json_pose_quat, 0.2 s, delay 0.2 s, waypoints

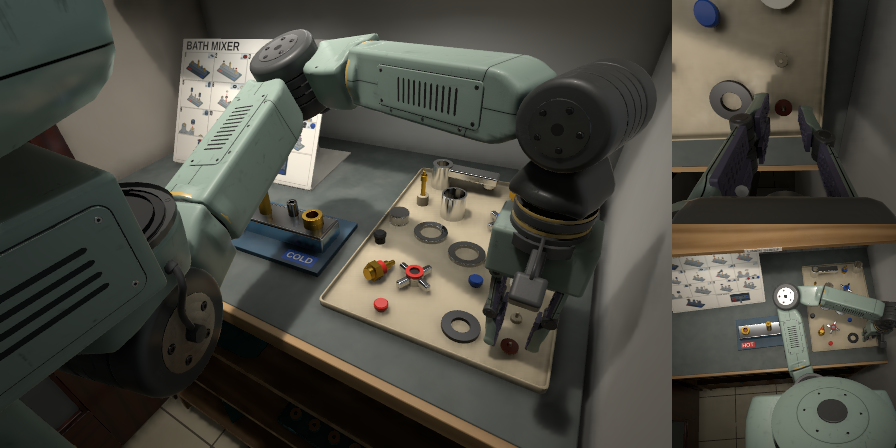R 470 -284 45, 0 0 -100, 0 -100 0, 29. Base. Camera 154 -286 403, 65 48 -59, 55 -83 -9
{"arm": {"position": [0.470, -0.284, 0.045], "rotation": [0.000, -1.000, 0.000, 0.001], "gripper": 0.029}, "base": [0.000, 0.000, 0.000]}

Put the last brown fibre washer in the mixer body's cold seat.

{"arm": {"position": [0.470, -0.284, 0.037], "rotation": [0.000, -1.000, 0.000, 0.000]}}
